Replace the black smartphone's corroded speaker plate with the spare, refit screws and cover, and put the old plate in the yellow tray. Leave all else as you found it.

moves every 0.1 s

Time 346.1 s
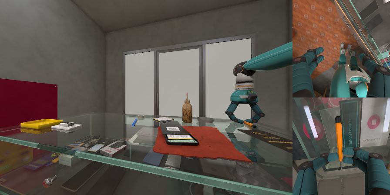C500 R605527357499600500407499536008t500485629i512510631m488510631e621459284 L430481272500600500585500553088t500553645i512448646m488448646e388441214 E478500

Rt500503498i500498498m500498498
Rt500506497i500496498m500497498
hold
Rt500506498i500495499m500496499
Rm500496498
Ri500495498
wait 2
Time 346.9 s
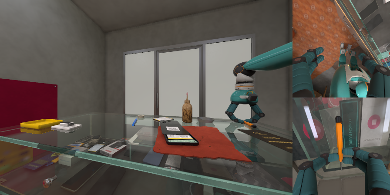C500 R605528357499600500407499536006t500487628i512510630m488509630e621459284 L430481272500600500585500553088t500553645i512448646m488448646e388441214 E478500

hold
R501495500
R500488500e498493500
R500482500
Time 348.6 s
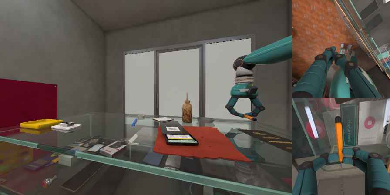C500 R605521357500600500407500536006t500486629i512509630m488509630e621457283 L430481272500600500585500553000t500480644i512477657m488478657e388441214 E478500

Lt500476485i500508499m500513499
Lt500482488i500508499m500512499
Li500509499m500511499
Lt500504501
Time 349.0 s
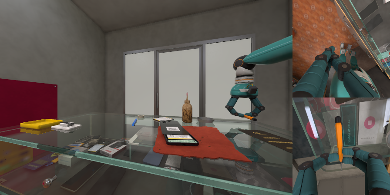C500 R605521357500600500407500536006t500486629i512509630m488509630e621457283 L430481272500600500585500553000t500477643i512475657m488475658e388441214 E478500

Lt500512505
Lt500514506
Lt500516505
Lt500516505
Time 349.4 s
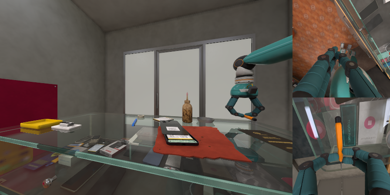C500 R605521357500600500407500536006t500486629i512509630m488509630e621457283 L430481272500600500585500553000t500494649i512484657m488485657e388441214 E478500

Lt500516504
Lt500516503
Lt500516502
Lt500516501
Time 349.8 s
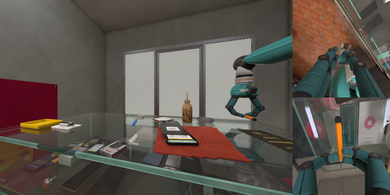C500 R605521357500600500407500536006t500486629i512509630m488509630e621457283 L430481272500600500585500553011t500514653i512485656m488487656e388441214 E478500

Lt500517500
Lt500515498
Lt500515498
Lt500507498
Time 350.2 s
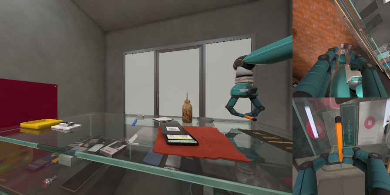C500 R605521357500600500407500536006t500486629i512509630m488509630e621457283 L430481272500600500585500553030t500532652i512485656m488487656e388441214 E478500

R495491494 Lt500500498
R486476483 Lt500496498
R480465475 Lt500495498
R477463473 Lt500495497
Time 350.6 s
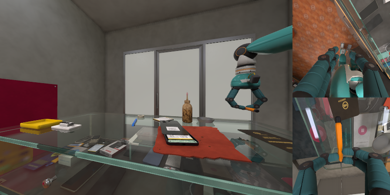C500 R599510349500600501407500536006t500486629i512509630m488509630e624454278 L430481272500600500585500553025t500528649i512485656m488487656e388441214 E478500

R474467473499501500500 Lt500495497
R470472474499504501500 Lt500495497
R466478474499508501500 L504498502499495497500t500494497
R462484474499511500500 L511494505496487492500t500494496
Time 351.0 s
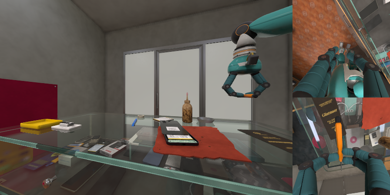C500 R585498337500600501410500544006t500486629i512509630m488509630e626451274 L432480273503600499581498558018t500521645i512485656m488487656e388441214 E478500

R459488474499512500500 L516492507494482489500t500495497
R456491474499513501500 L517492508494480488500t500497498
R456492474499513501500 L517492508494480487500t500499499
R456492474499513501500e488492509 L517492507494480487500
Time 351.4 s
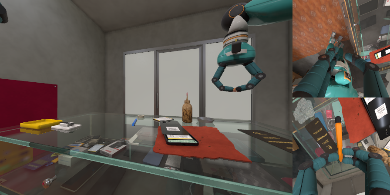C500 R567494325500600501420500560006t500486629i512509630m488509630e624450276 L439477276524597493559491580014t500517642i512485656m488487656e389441218 E478500

R456491474499513501500e485490511 L517492507494479487500t500501501
R455492474499513500500e483490515 L517492507494479487500t500502502
R455495476498513501500e480491518 L517493507494480487500t500503502
R455494479499513502500e478488516 L517491507494480487500
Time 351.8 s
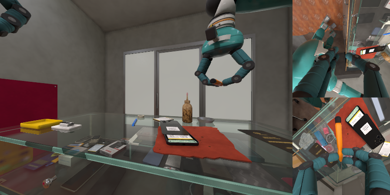C500 R547491314500600500434500575006t500486629i512509630m488509630e617445282 L448473279544590495530491595017t500520644i512485656m488487656e389442218 E478500

R455495481497512505500 L517492507494480487500t500502501
R455496482493509512500 L517492506494480487500
R454499485490507517500 L517493506494480487500t500500499
R454501488490507519500 L518493507494480488500t500499499
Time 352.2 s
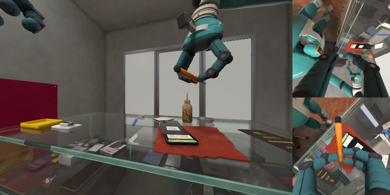C500 R527490306482598490444498583006t500486629i512509630m488509630e609443288 L456469283561579503498498600018t500521644i512485656m488487656e388443217 E478500

R453502489490507519500 L517494507494480488500t500498499e496499489
R452502489490506519500 L516496505494479487500
R451503490490506519500t500506496m500496499 L516499505495483489500
R451505490490507519500 L517505507497490494500
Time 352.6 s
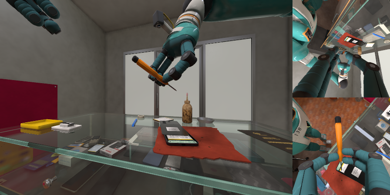C500 R505491300455587479454498589006t500487629i512509630m488510630e605446292 L463468286571569515472508596016t500519644i512485656m488487656e386444213 E478500

R452504491490507519500 L519509508499496498500
R453504491490507519500e489509511 L518513508500499499500
R464503492492505515500e491506508 L513513505
R482501496e496506505
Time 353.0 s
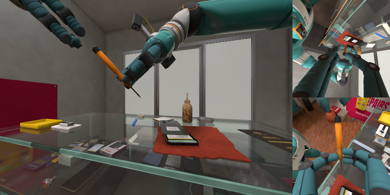C500 R487492295436571472461501592006t500487629i512509630m488510630e600449297 L470473288572568516470509595016t500519644i512485656m488487656e387444217 E478500

Re501503501 Lt500501500
hold
hold
R500500501 L500500500
hold
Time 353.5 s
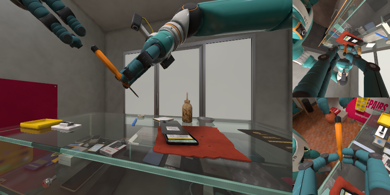C500 R487492295435571473461500592006t500487629i512509630m488510630e600450297 L470472288572568516470509595017t500520644i512485656m488487656e387444217 E478500

R499501501 L500501501
hold
R500500501
hold
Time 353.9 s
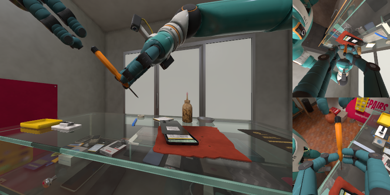C500 R487492296435571473461500592006t500487629i512509630m488510630e599450297 L470472288572568516470509595017t500520644i512485656m488487656e387444217 E478500

hold
B500500499
B500502493
B499504481
B498507468
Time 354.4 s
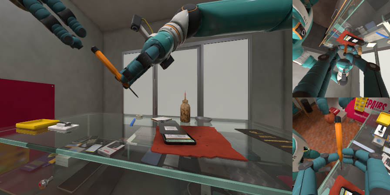C500 R487492296435571473461500592006t500487629i512509630m488510630e599450297 L470472288572568516470509595017t500520644i512485656m488487656e387444217 E478500

B498509456
B498511446
L500500500 B497513436
B497515430
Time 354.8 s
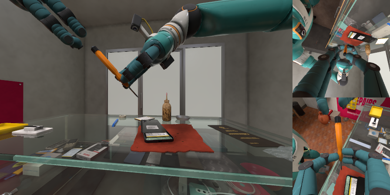C500 R487492296435571473461500592006t500487629i512509630m488510630e599450297 L470472288572568516471509595017t500520644i512485656m488487656e387444217 E478500

B497515427
B497515426
B497515427
B497515430
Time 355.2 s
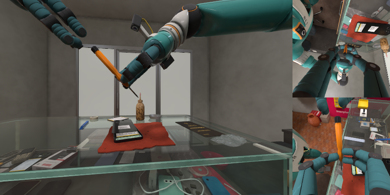C500 R487492296435571473461500592006t500487629i512509630m488510630e599450297 L470472288572568516471509595017t500520644i512485656m488487656e387444217 E478500

L500500500 B497513436
B498511444
B498509456
B498507467
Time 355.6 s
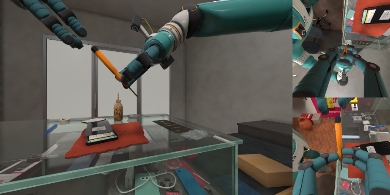C500 R487492296435571473461500592006t500487629i512509630m488510630e600450297 L470472288572568516471509595017t500520644i512485656m488487656e387444217 E478500

B499504480
hold
hold
L501501501 B500500500
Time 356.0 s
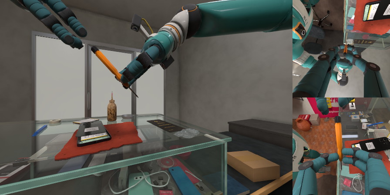C500 R487492296435571473461500592006t500487629i512509630m488510630e600450297 L470472288572568516470509595017t500520644i512485656m488487656e387444217 E478500

L503505503
L505509506
Rt500506497i500496498m500495497 L507511508
L509511509
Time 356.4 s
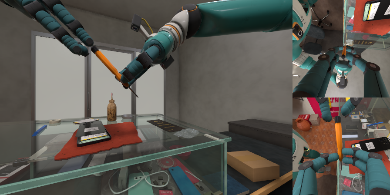C500 R487492296435571473461500592006t500487629i512509630m488510630e600450297 L472476291572568516471509595017t500520644i512485656m488487656e388446220 E478500

L510512508
L511512506
L513513505
L512513505
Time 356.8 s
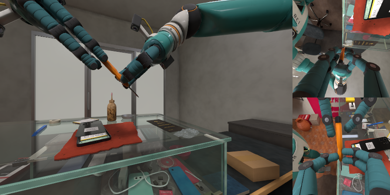C500 R487492296435571473461500592005t500487629i512509630m488509630e599450297 L477481294572568516471509595017t500520644i512485656m488487656e390447224 E478500

L507508503
L503502501
hold
hold
hold
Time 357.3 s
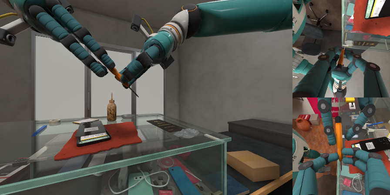C500 R487492296435571473461500592005t500487629i512509630m488509630e599450297 L479483294572568516471509595017t500520644i512485656m488487656e391448226 E478500

L501499502499500501500t500498499
L503498503499500502500
L505497504499501502500
L505497504499501502500
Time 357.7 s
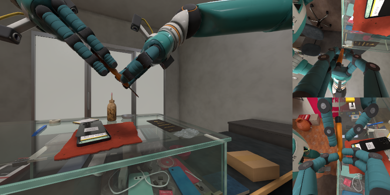C500 R487492296435571473461500592005t500487629i512509630m488509630e599450297 L480482295570570515471509595015t500518643i512485656m488487656e393446228 E478500

L504497504498500503500
L504497503
L503498502
Lt500501501
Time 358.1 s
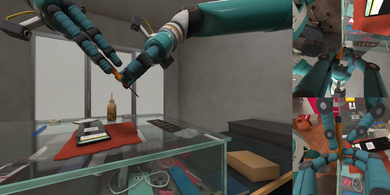C500 R487492296435571473461500592005t500487629i512509630m488509630e599450297 L482481297569572513471510595015t500518643i512485656m488487656e395445230 E478500

hold
hold
Lt500488499
Lt500484495
Lt500484494
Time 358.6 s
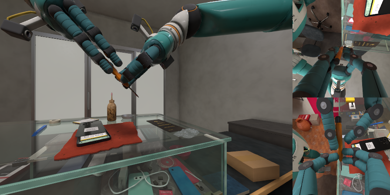C500 R487492296435571473461500592005t500487629i512509630m488509630e599450297 L482481297569572513471510595007t500510642i512485656m488487656e395445230 E478500

Lt500484493
Lt500484491
Lt500484491
Lt500484490
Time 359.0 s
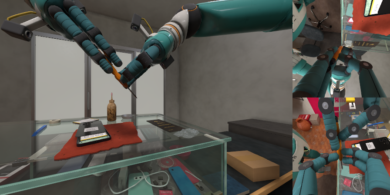C500 R487492295435571473461500592005t500487629i512508629m488509630e599450297 L482481297569572514470510595000t500499638i512481657m488487656e395445230 E478500

Rt500507496i500497499m500495498 Lt500484489
Lt500484487
L500501498499501501500t500484487i500507499
Li500508499
